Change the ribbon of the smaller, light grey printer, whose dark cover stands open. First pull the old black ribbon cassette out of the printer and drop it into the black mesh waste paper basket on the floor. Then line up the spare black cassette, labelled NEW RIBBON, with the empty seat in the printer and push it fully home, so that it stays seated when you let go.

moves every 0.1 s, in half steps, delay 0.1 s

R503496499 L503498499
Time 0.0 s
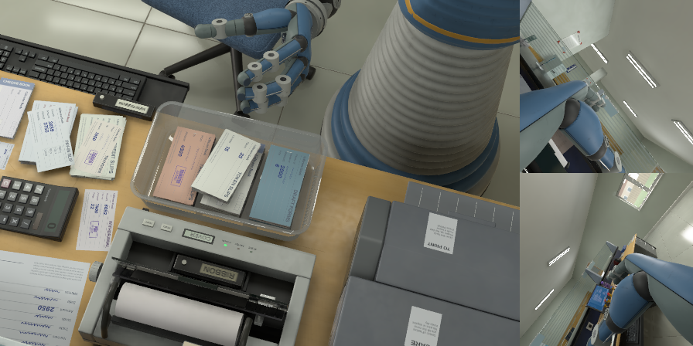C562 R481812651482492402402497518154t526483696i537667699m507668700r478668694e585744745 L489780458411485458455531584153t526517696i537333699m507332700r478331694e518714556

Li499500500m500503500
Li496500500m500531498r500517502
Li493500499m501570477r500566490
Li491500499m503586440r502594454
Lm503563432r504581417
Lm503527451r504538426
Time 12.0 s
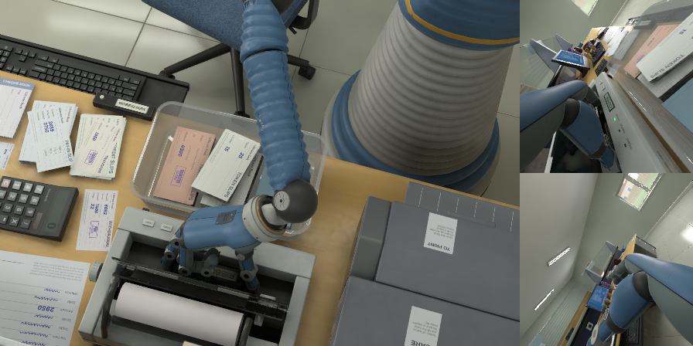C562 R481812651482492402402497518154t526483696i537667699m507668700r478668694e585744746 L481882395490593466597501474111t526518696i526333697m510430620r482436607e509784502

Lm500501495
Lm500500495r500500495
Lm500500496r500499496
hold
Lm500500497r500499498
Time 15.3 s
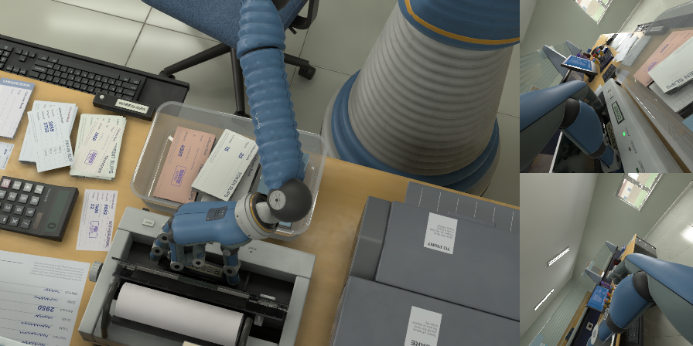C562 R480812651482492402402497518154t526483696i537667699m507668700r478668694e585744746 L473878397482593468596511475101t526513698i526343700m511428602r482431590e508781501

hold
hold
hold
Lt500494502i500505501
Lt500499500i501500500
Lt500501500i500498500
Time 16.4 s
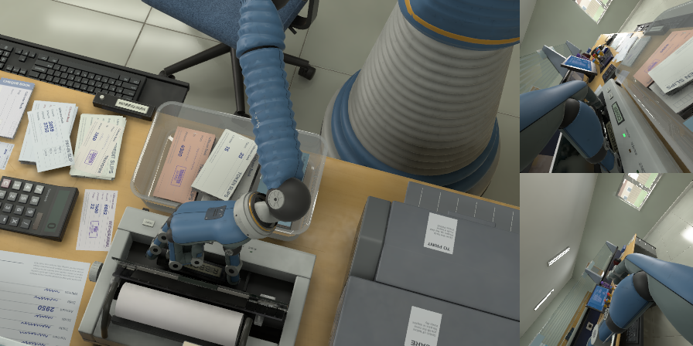C562 R481812651482492402402497518154t526483696i537667699m507668700r478668694e585744746 L472878397481593468596511475108t526517696i526337699m511429604r482432592e508781502

Lm499500510r500501509
Lm499500509r500502508
Lm500501507r500502507
Lm500501504
hold
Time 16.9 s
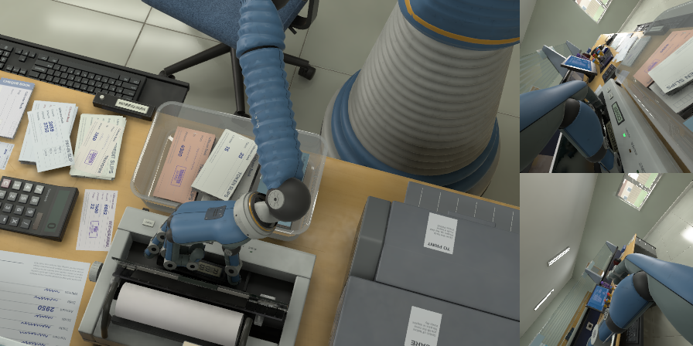C562 R481812651482492402402497518154t526483696i537667699m507668700r478668694e585744746 L472878397481593468596511475109t526517696i526334698m511430618r482435605e508781502

Lm500500501r500500501
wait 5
L502498501
L504500500
L504506500498500499500
L507508500
L504510500
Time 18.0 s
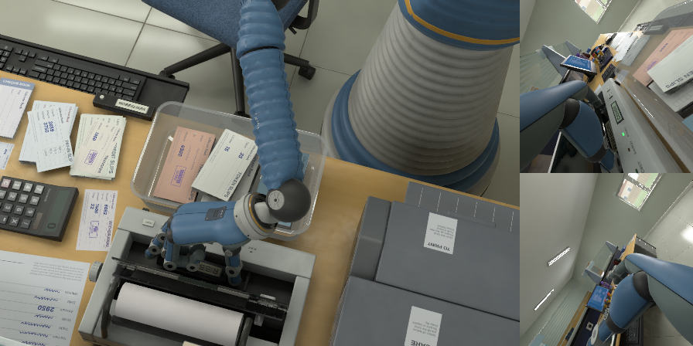C562 R481812651482492402402497518154t526483696i537667699m507668700r478668694e585744746 L473879397482593468596510475109t526517696i526334698m511430619r482435606e509781502

hold
L504500500
hold
hold
hold
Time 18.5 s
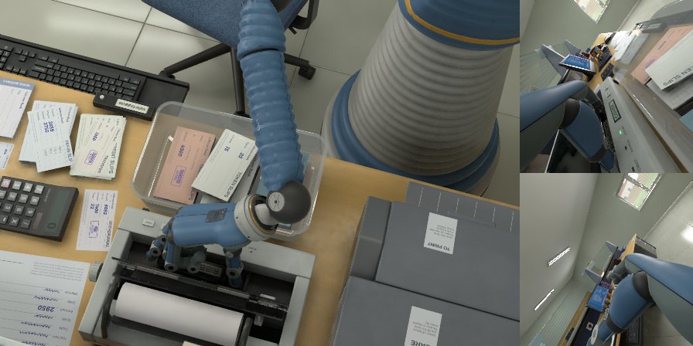C562 R481812651482492402402497518154t526483696i537667699m507668700r478668694e585744746 L473880397482593467596510475109t526517696i526334698m511430619r482435606e509782502

hold
Lt500497501i500503501
Lt500493502i500508502
Lt500490503i500511503m500500498r500500498
Lt500489503i500511503m500501495r500500495
hold
L502496501500500500500m500500495r500500495
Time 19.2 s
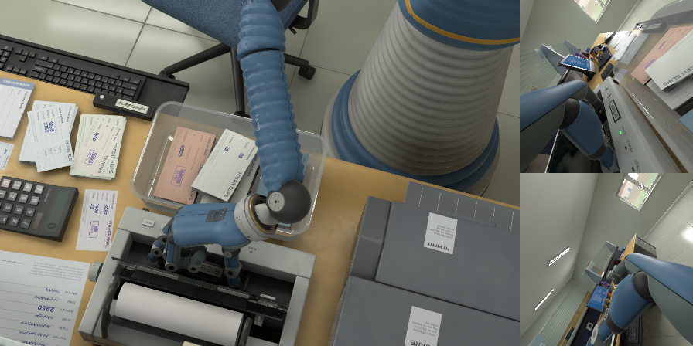C562 R481812651482492402402497518154t526483696i537667699m507668700r478668694e585744746 L473880397482593467596510475103t526514697i526339699m511430617r482435604e509782502

Lm500500495r500500495
Lm500500495
Lm500500495r500499496
Lm500500495r500499496
hold
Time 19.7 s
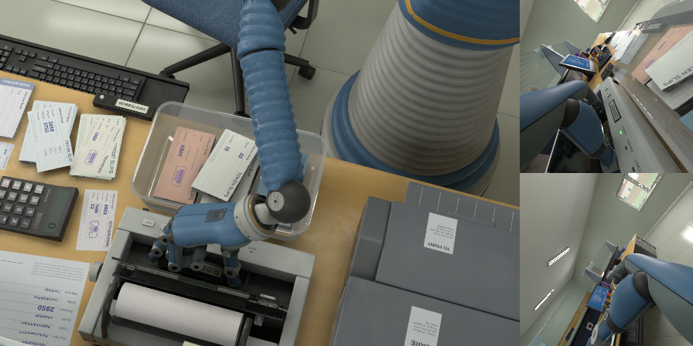C562 R481812651482492402402497518154t526483696i537667699m507668700r478668694e585744746 L473880397482593467596510475103t526514697i526339699m511431609r482435597e509782502

L502492501m500500495r500499496
L502484501
L504470500502498501500m500499497r500498497
L508452502m500498498e495484509
L512436503501500498500r499498498
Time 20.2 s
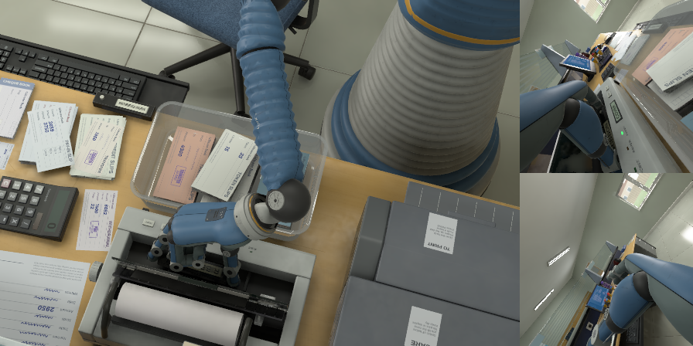C562 R480812651482492402402497518154t526483696i537667699m507668700r478668694e585744746 L473879397482593467596510475103t526514697i526339699m511430603r482433592e508781502

L515424506499500495500
L516428505498500492500
L515438506500500493500
L510458503
L506478501
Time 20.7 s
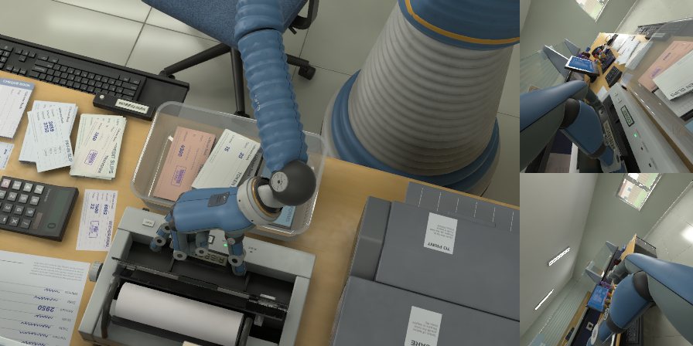C562 R481812651482492402402497518154t526483696i537667699m507668700r478668694e585744746 L476865398485593467597507476104t526514698i526338699m511428602r481431590e506773505

hold
hold
hold
L502494504498500499500
L506490510t500488503i500511503
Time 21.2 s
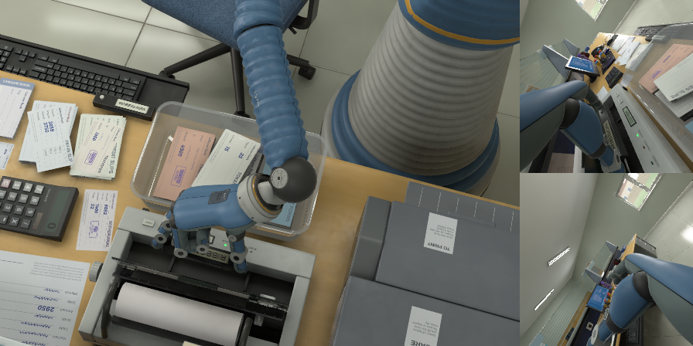C562 R480812651482492402402497518154t526483696i537667699m507668700r478668694e585744746 L476862398486593467597506475104t526513698i526338699m511428602r481431590e506772505

L507486520494498499500t500487503i500512503
L511480537488498500500e496506567
L512476555484498500500e496508597
L517468575479496497500e501506626
L518462589474496497500e506494652
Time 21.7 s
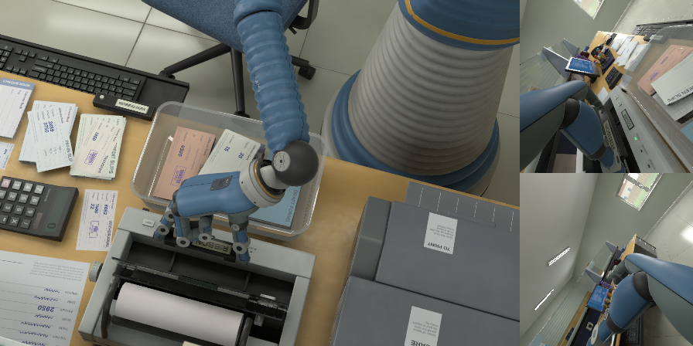C562 R481812651482492402402497518154t526483696i537667699m507668700r478668694e585744746 L478860403486591461597504476104t526513698i526339699m511428602r481431590e505772515

L522454605470494496500e513454672
L525452616465494496500e523412683
L527448625465494496500e536378681
L529452626467494493500e554384677
L532462623473492491500e568396665
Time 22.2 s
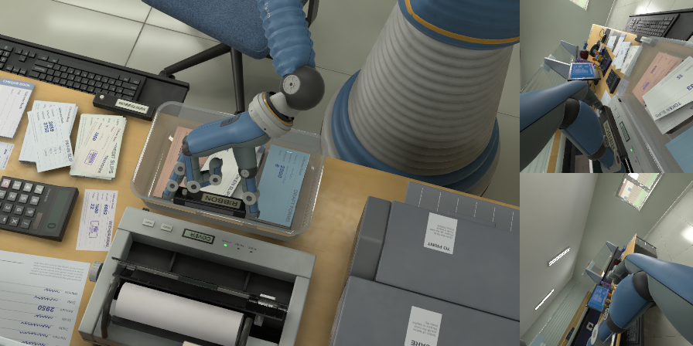C562 R480812651483492402402497518154t526483696i537667699m507668700r478668694e585744745 L482850424489579440598499480104t526513698i526339699m511428602r481431590e509760551

L533474619477492491500e576400648
L534488612486492492500e572402614
L532498604492492493500e562390576
L536512602500492493500e550370538
L539524604507490492500e541364510
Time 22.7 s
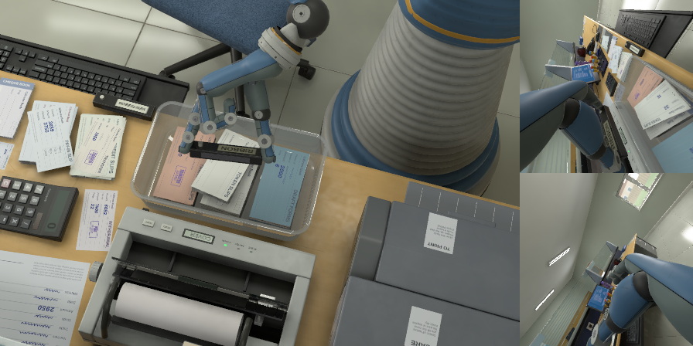C562 R481812652483492402402497518154t526483696i537667699m507668700r478668694e585744745 L489844450496568427599493487104t526513698i526339699m511428602r481431590e524740582

R502496497 L543534609511490493500e535378492
L545542610516490493500e529396489
L545546610518490492500e523414484
L543548609520488493500e519426483
L543548609520488493500e513434478
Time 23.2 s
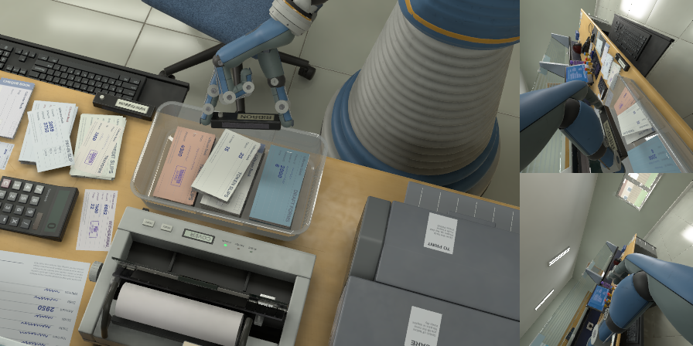C562 R481812651482492402402497518154t526483696i537667699m507668700r478668694e585744746 L499852474503571430599490495104t526513698i526339699m511428602r481431590e534718586

L545548610518488492500e508440470
L546548608518490492500e501446463
L546548608520488493500e492454458
L544548607520488493500e484462451
L544548607520488493500e475470444
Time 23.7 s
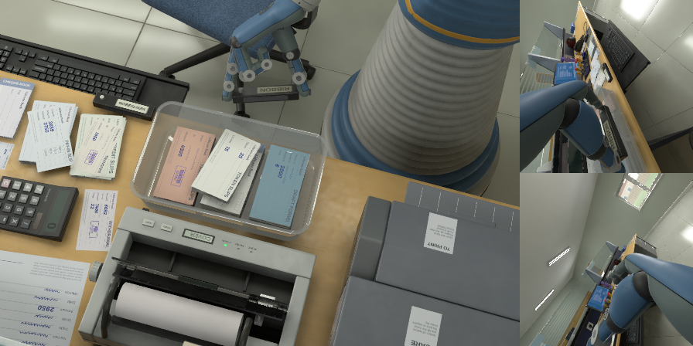C562 R481812652482492402402497518154t526483696i537667699m507668700r478668694e585744745 L510863499512578439599486502104t526513698i526339699m511428602r481431590e537708583

L544550607520488493500e466480436
L543548609520488493500e456490425
L545550601517490494500e442506413
L545554589516492493500e436528416
L547564569514496492500e431554423
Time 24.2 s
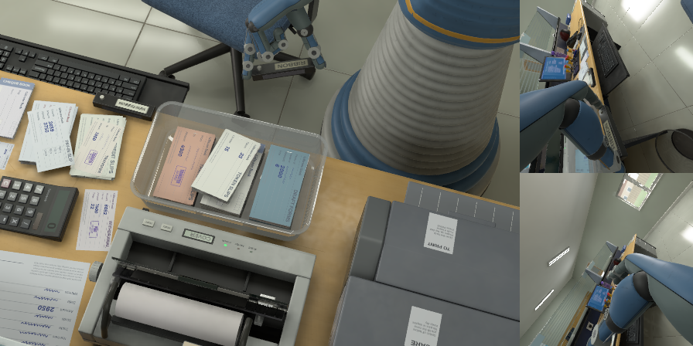C562 R481812652482492402402497518154t526483696i537667699m507668700r478668694e585743745 L520874523520584449598482509104t526513698i526339699m511428602r481431590e531705573

L550572550513500494500e438574448
L551582528510506494500e447592471
L554588506506510494500e457608491
L557596485503514495500e462622501
L558602469501518494500e470638503
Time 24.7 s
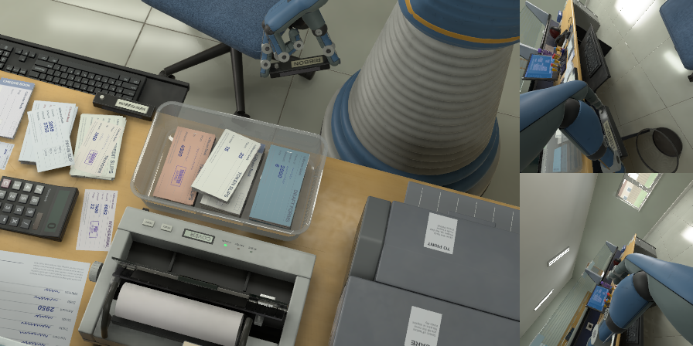C562 R481812652482492402402497518154t526483696i537667699m507668700r478668694e585743746 L531891534523586454597478507104t526513698i526339699m511428602r481431590e519722565

L557606457500522496500e476646502
R502498497e489506491 L558608453499522497500e484652500
Re492508493 L559608451499522497500e496652500
L560608452498522496500e505654499
L560606452497522498500
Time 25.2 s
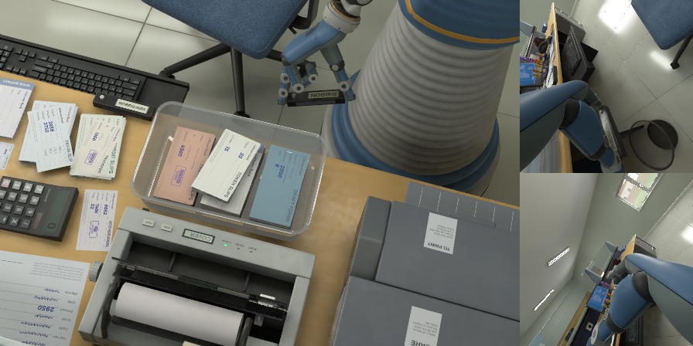C562 R481813651482492402402497518154t526483696i537667699m507668700r478668694e585743745 L544915526519584449596473492104t526513698i526339699m511428602r481431590e515754567

L560606452497522498500
L559606454497522498500
L559606454498522496500
L559606454498522496500
L558606453498522496500
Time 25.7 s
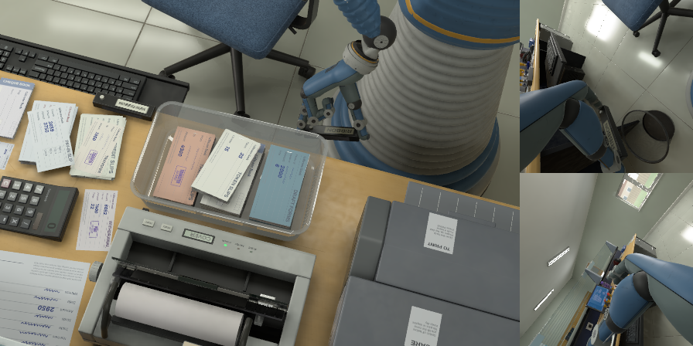C562 R481812652482492402402497518154t526483696i537667699m507668700r478668694e585744746 L557940515512582444592470476103t526513698i526339699m511428602r481431590e521788566

L552604454498520499500
L545602455500518500500
L532600456502514501500
L518598457504508500500
L503594460510502503500
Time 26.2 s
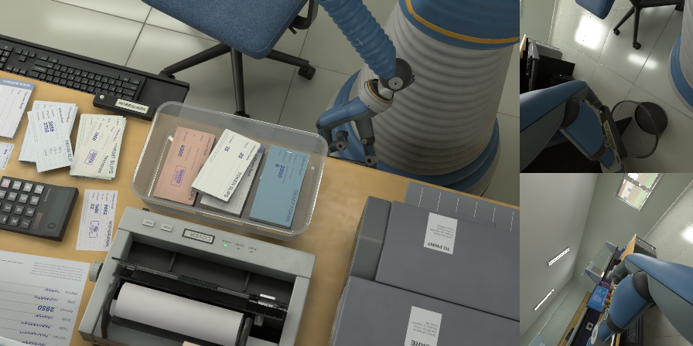C562 R481812652482492402402497518154t526483696i537667699m507668700r478668694e585744745 L567964505505580440587467463103t526513698i526339699m511428602r481431590e533815561

L487590458512496507500
L478590459514492508500
L468588460516488509500
L463582464517488507500
L464574467516488509500
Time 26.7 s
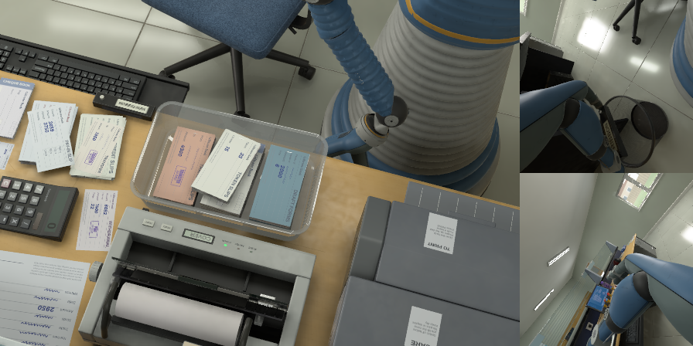C562 R481812651482492402402497518154t526483696i537667699m507668700r478668694e585744745 L564986496503584446589473464104t526513698i526339699m511428602r481431590e540831547

L469562473514490508500
L476552477512490507500
L482538483510494506500
L486526487509496505500
L493514492
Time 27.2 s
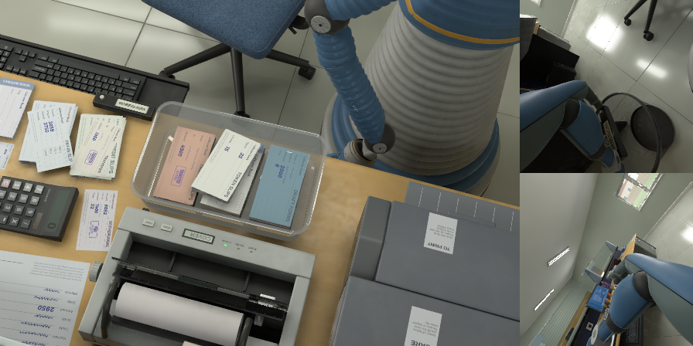C562 R481812651482492402402497518154t526483696i537667699m507668700r478668694e585744745 L557999490504589454593481470103t526513698i526339699m511428602r481431590e545839534

hold
hold
hold
hold
hold
L500500500
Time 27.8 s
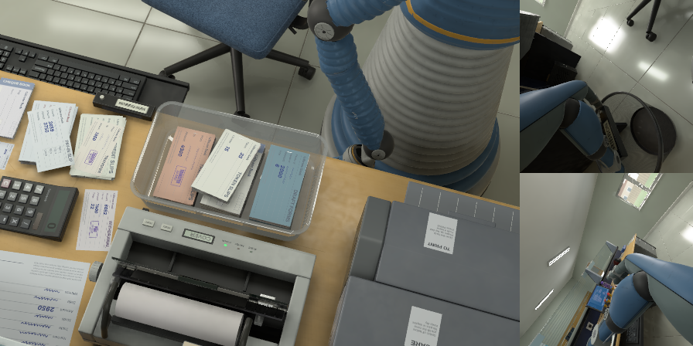C562 R481812651482492402402497518154t526483696i537667699m507668700r478668694e585744745 L556999489503590456594482470103t526513698i526339699m511428602r481431590e547841532

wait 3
Lt499491502i501508502
Lt500497501i500502501
Lt500501500i500499500
Lt500502499i499498499
Lt500503499i500498499
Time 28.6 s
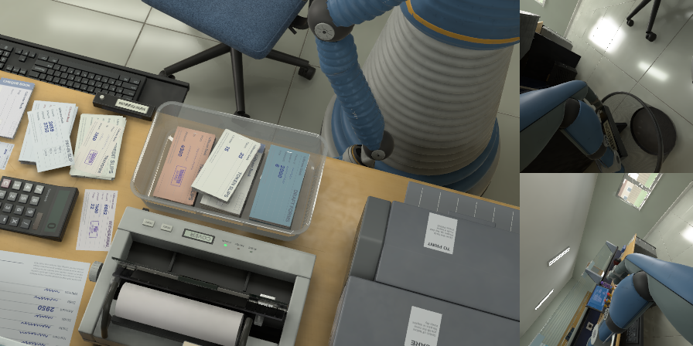C562 R481812651482492402402497518154t526483696i537667699m507668700r478668694e585744745 L556999489503590456594483470106t526515697i526337699m511428602r481431590e547841532

Lt500504499i500494498m500501503r500501502
Lm500501509r500502508
Lt500501500i500493498m500500509r501504510
Lm500500510r501504511
Lt501499500m500500509r501501508
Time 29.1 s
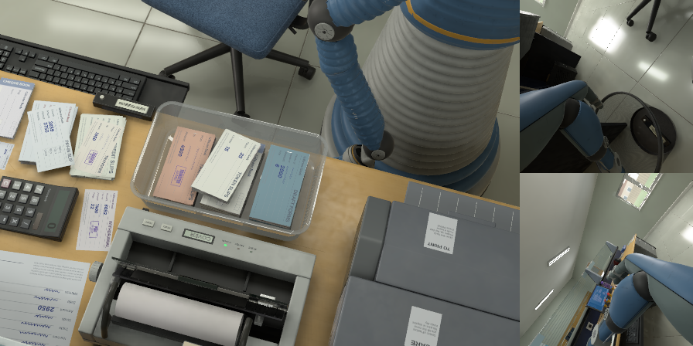C562 R481812651482492402402497518154t526483696i537667699m507668700r478668694e585744745 L556999489503590456594483470111t526518696i526333697m511429610r481435598e547841532

Lm500501508r500500506
Li501500500
Lr500500502
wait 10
L497492505
L494484510501502503500
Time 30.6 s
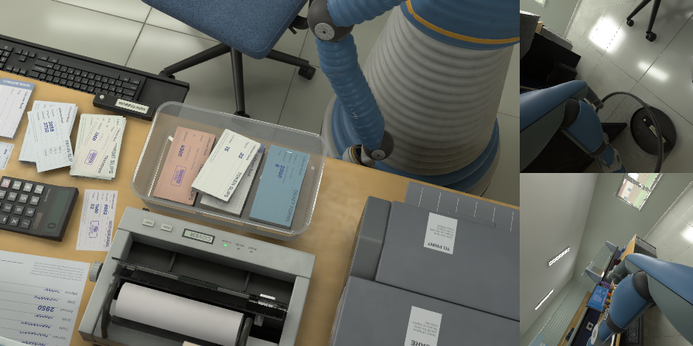C562 R481812651482492402402497518154t526483696i537667699m507668700r478668694e585744745 L556999489503590456594483470110t527517696i527333697m511430619r482435606e547841532

L486470520500504507500
L480458526499506509500
L473444538498506511500
L465434544500508512500
L461422556499510513500
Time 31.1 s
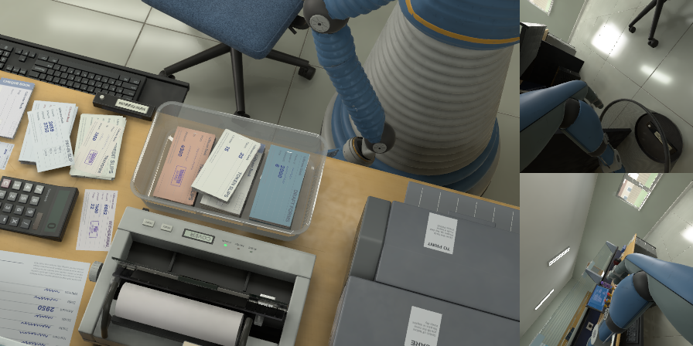C562 R481812651482492402402497518154t526483696i537667699m507668700r478668694e585744745 L552997494497590456593487467110t527517696i527333697m511430619r482435606e543837536

L456412560500512516500
L451406564499512518500
L451406564498512520500
L451406564498512520500
L451406564498512520500
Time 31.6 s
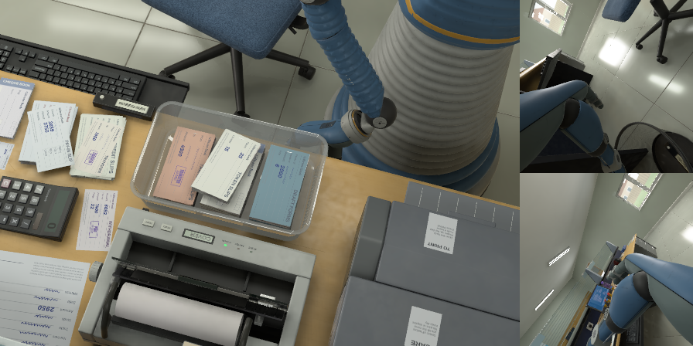C562 R481812651482492402402497518154t526483696i537667699m507668700r478668694e585744745 L542977508482589458591499459110t527517696i527333697m511430619r482435606e536826548

L450406561499512518500
L448406558501512519500
L446402552502512517500
L445400547501512514500
L441396537502512513500e459420518
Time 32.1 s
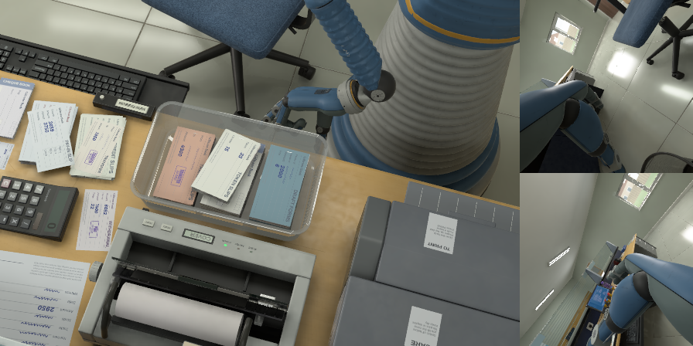C562 R481812652482492402402497518154t526483696i537667699m507668700r478668694e585744745 L530956522467586460586511450110t527517696i527333697m511430619r482435606e531814560

L441396530503512511500e449414496
L439392522504512509500e449408491
L436392518505514507500
L435390513505514507500
L435390513504514505500
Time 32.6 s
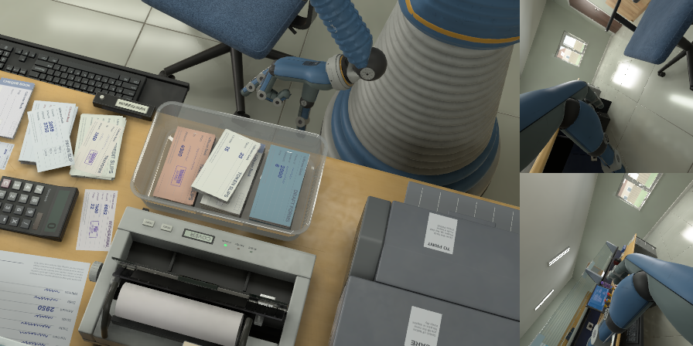C562 R481812651482492402402497518154t526483696i537667699m507668700r478668694e585744745 L516932530457584466580518442110t527517696i527333697m511430619r482435606e521794562

L436388511504512505500
L435388513503512506500e477392507
L436388511505512507500e468384479
L436390511505512507500e470382471
L431394506506510506500
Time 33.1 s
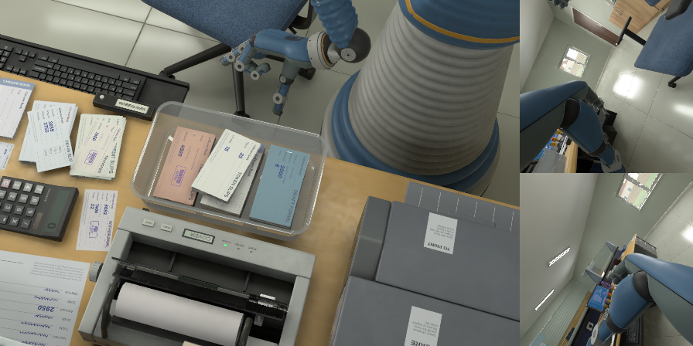C562 R481812652482492402402497518154t526483696i537667699m507668700r478668694e585744745 L500905534450583474572522434110t527517696i527333697m511430619r482435606e514764563

L429402503505508503500
L421412496504502500500
L414424489505496496500
L405438477504490493500
L398450468503484490500
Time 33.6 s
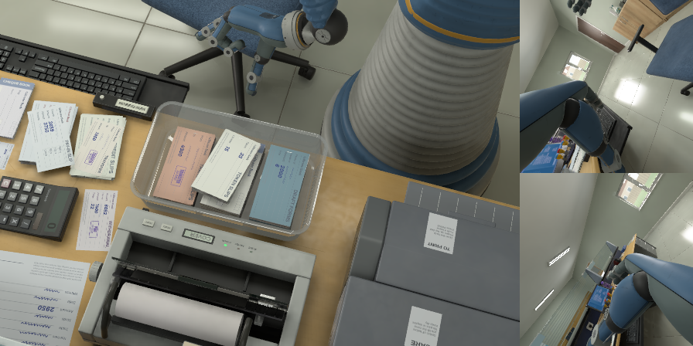C562 R481812652482492402402497518154t526483696i537667699m507668700r478668694e585744745 L484887535450583478570524433110t527517696i527333697m511430619r482435606e513744561

L392464458503478488500
L386472454501476487500
L383478450502472485500
L380478448502472485500
L382480448502470485500
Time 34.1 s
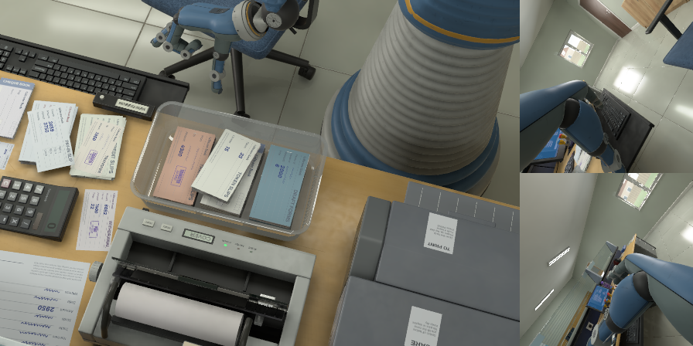C562 R481812651482492402402497518154t526483696i537667699m507668700r478668694e585744746 L460881526463589472582517445110t527517696i527333697m511430619r482435606e514724554

L382480448501472487500
L391482453501474487500
L402482457502478489500
L419484464501480494500
L434486471500484496500
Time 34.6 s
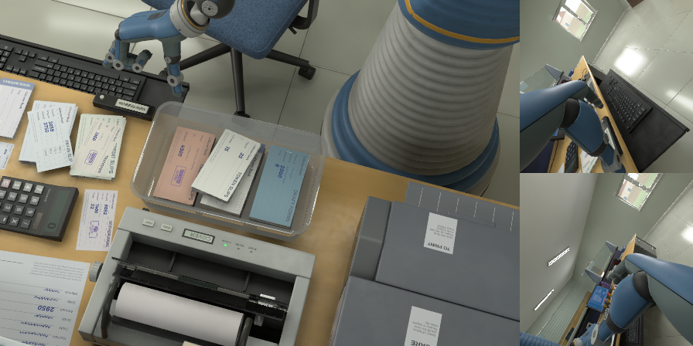C562 R481812651482492402402497518154t526483696i537667699m507668700r478668694e585743746 L435878514483593467593504464110t527517696i527333697m511430619r482435606e513717543

L454490480500490500500
L469492486500494500500
L485496494
hold
hold
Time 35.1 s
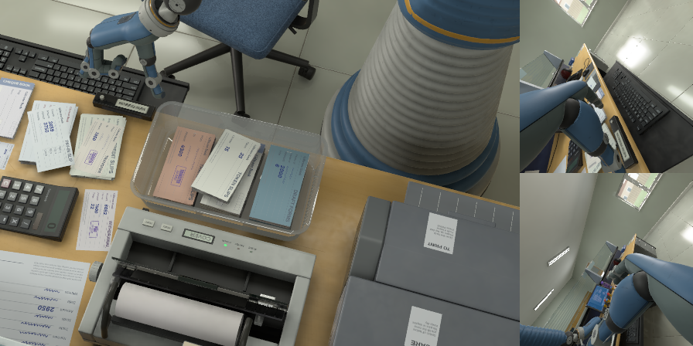C562 R481812651482492402402497518154t526483696i537667699m507668700r478668694e585743746 L425877510490594466596500473110t527517696i527333697m511430619r482435606e512717539

hold
hold
hold
hold
hold
hold
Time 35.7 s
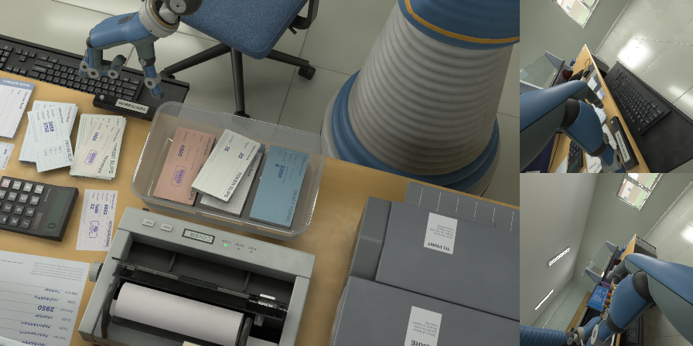C562 R481812651482492402402497518154t526483696i537667699m507668700r478668694e585743746 L425877510489593466596501472110t527517696i527333697m511430619r482435606e512718539

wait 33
L502502497
L502510492
L505520484500498500500
L503530479
L505538475
L502542476499500502500
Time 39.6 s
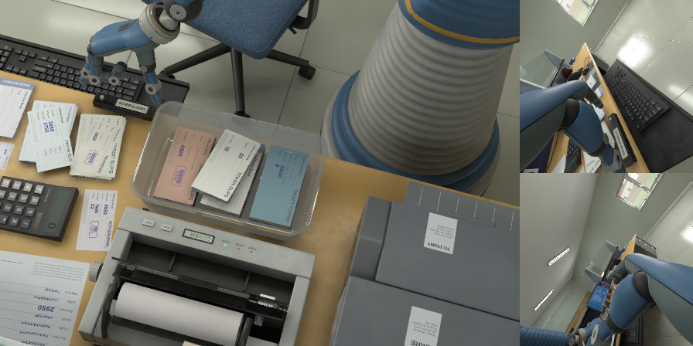C562 R481812651482492402402497518154t526483696i537667699m507668700r478668694e585743746 L425881507490593466596501473110t527517696i527333697m511430619r482435606e510721538

L504540481
L503536488
L503528495
L504522498
L504516500
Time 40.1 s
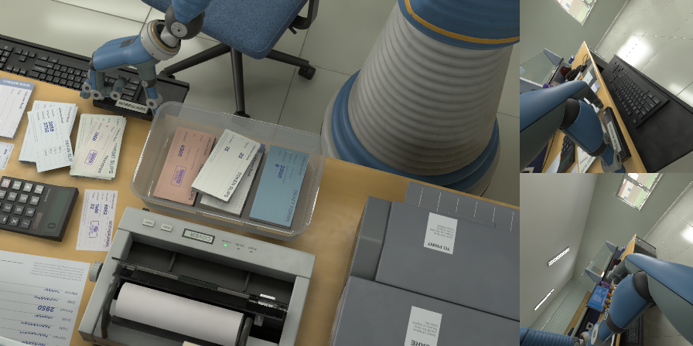C562 R481812651482492402402497518154t526483696i537667699m507668700r478668694e585743746 L425890504489593466596501473110t527517696i527333697m511430619r482435606e508730536

L503510499
hold
hold
hold
Lt499492502i499511502
hold
